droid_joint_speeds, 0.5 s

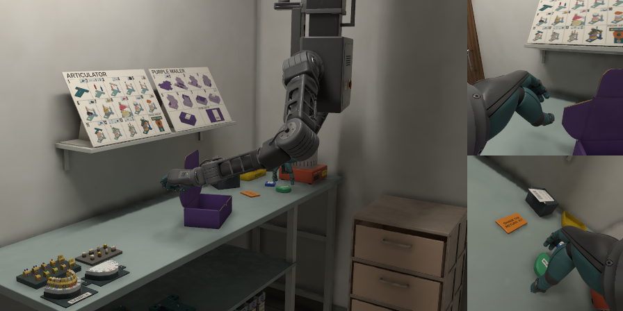R joints -18 79 -55 123 -23 -57 121, 230 -378 64, -1 0 -100, 91 -41 -1, 86, tips 15 -4 124, 24 97 125, 6 97 125, -10 40 66. L joints -23 54 -14 108 -47 -9 136, 478 313 181, 47 -55 -69, -88 -33 -33, 35, tips 15 -22 125, 23 -72 125, 6 -72 125, -10 -40 67. Torso joints 588. Base. Camera -300 1972 671, 31 -93 -20, -95 -32 0

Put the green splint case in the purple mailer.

[-0.03, 0.12, -0.01, -0.02, -0.14, 0.19, 0.00, 0.11, 0.000, 0.000, 0.000, 0.000, 0.000, 0.000, 0.000, 0.000, 0.000, 0.000, 0.000, 0.000, 0.00, 0.00, 0.00, 0.00, 0.00, 0.00, 0.00, 0.64, 0.000, 0.000, 0.000, 0.000, 0.000, 0.000, 0.000, 0.000, 0.000, 0.000, 0.000, 0.000, 0.000, 0.000, 0.000, 0.000]
